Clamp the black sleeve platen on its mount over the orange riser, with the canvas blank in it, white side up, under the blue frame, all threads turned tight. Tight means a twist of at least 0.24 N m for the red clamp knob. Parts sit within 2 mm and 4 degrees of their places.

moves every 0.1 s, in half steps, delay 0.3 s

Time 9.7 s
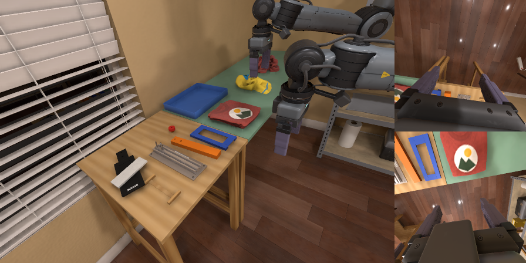C535 R554573441500600500562500578094e640541435 L551591353500600500438500422094e629542308

hold
B499501498
B498504491
B496508482
B494512474
B492515466
B491519457
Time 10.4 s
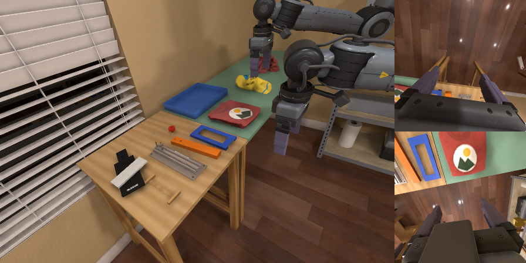C535 R556573442500600500565500576094e642541434 L549591354500600500435500424094e627542307

B489523450
B488526444
B487528438
B486530433
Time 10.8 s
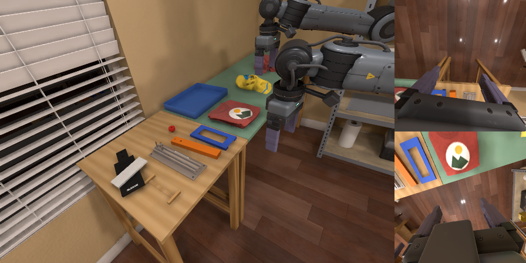C535 R562573444500600500574500568094e647541425 L546591357500600500426500432094e616542301

B485532428
B484534424
B484536422
B484537421
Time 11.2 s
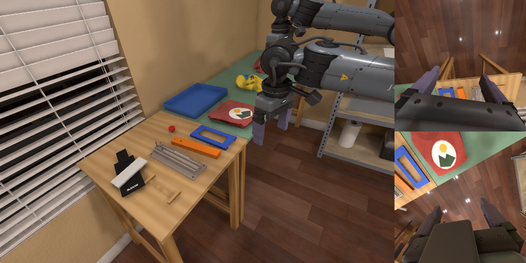C535 R577573446500600500587500548094e654541409 L540591365500600500413500451094e598542295

B483537420
B483536420
B484535421
B485535424
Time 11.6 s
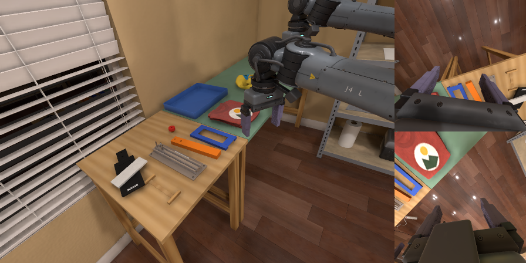C535 R592573443500600500597500525094e658541389 L536591374500600500403500474094e575542292

B485534427
B485531431
B486529436
B488527441
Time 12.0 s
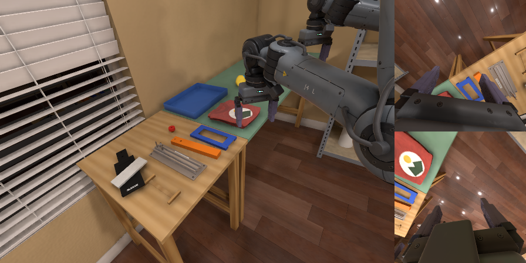C535 R603573439500600500600500505094e656541370 L535591382500600500400500495094e553542295

B489524447
B490520454
B491516462
B493513470
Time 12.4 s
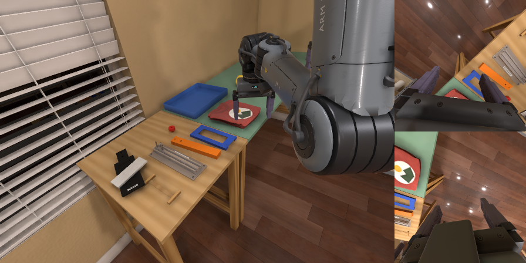C535 R614573433500600500599500485094e652541355 L535591391500600500401500515094e537542301

B495510479
B497506487
hold
hold
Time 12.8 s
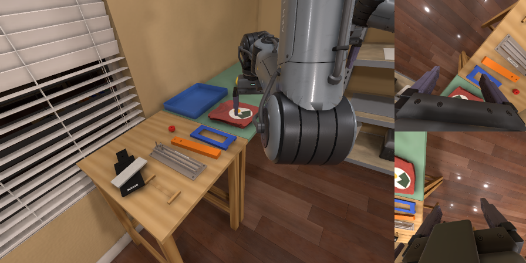C535 R617573429500600500597500477094e649541348 L536591394500600500403500523094e529542305

hold
hold
L494504502500488500462
L488508504500472500500
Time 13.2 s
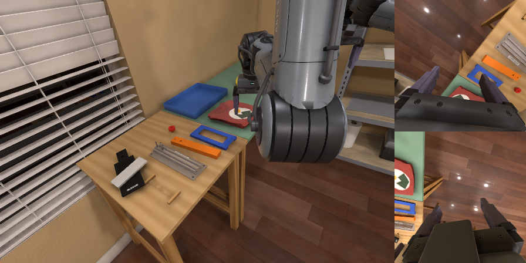C535 R618573429500600500597500476094e649541348 L536591394500600500403500524094e529542305

L477514510500450500500
L467522513500428500500
L461528515500412500500
L456530515500404500500
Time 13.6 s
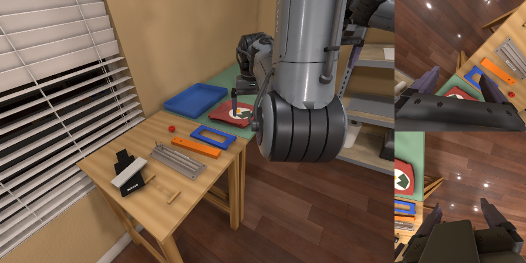C535 R618573429500600500597500476094e649541348 L533593395500600500400500502094e529542306

L455530517500402500500
L455530517500400500500
L455528517500400500500
L455528517500400500500
